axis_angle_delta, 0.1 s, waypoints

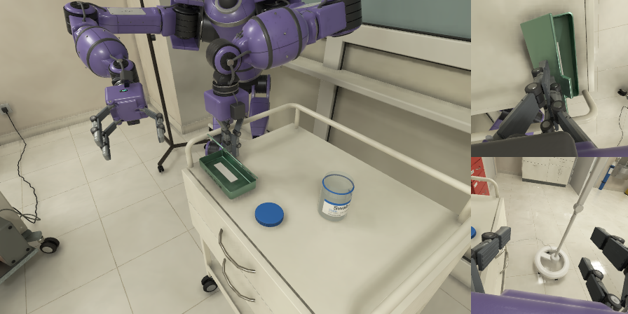R 802 -92 920, 83 45 -34, 48 -88 0, 116. L 645 97 826, 0 0 -100, 70 -71 0, 0. Camera 1271 258 1259, -79 -18 -59, -20 98 -4

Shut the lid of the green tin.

right position: 0.0 0.0 0.0; rotation: -0.21 0.48 0.85 0.4; gripper: 11.6
left position: 1.5 -1.4 -2.5; rotation: -0.21 -0.97 0.16 0.3; gripper: 0.0
